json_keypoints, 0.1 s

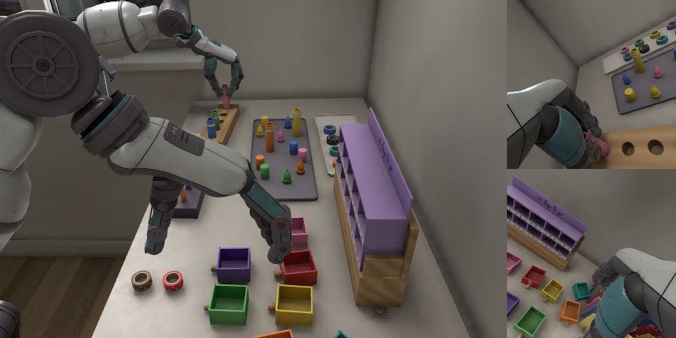R 684 -154 228, 0 0 -100, 100 0 0, 119, tips 21 -14 152, 30 130 154, 6 130 155. L 620 641 95, 3 4 -100, -96 -28 -3, 10, tips 21 -40 153, 33 -67 154, 9 -75 155. Base. Camera 752 -498 554, -4 83 -55, 100 2 -4
{"right": {"points": [683.7, -153.8, 348.2, 614.2, -153.8, 228.2, 753.2, -153.8, 228.2], "thumb": [21.3, -13.5, 151.9], "index": [30.0, 129.6, 153.6], "middle": [5.7, 130.2, 154.5]}, "left": {"points": [616.7, 636.6, 214.6, 605.1, 636.7, 94.1, 634.4, 645.1, 95.2], "thumb": [21.3, -40.3, 153.2], "index": [33.1, -67.5, 154.1], "middle": [8.9, -74.7, 154.7]}, "base": [0.0, 0.0, 0.000]}

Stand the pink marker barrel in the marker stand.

{"right": {"points": [683.8, -154.0, 348.2, 614.2, -154.0, 228.2, 753.2, -154.0, 228.2]}, "left": {"points": [616.8, 630.7, 198.4, 609.8, 636.6, 78.3, 629.0, 642.1, 79.1], "thumb": [20.3, -47.2, 151.2], "index": [33.1, -65.5, 153.1], "middle": [8.9, -69.7, 152.7]}, "base": [0.0, 0.1, 0.000]}
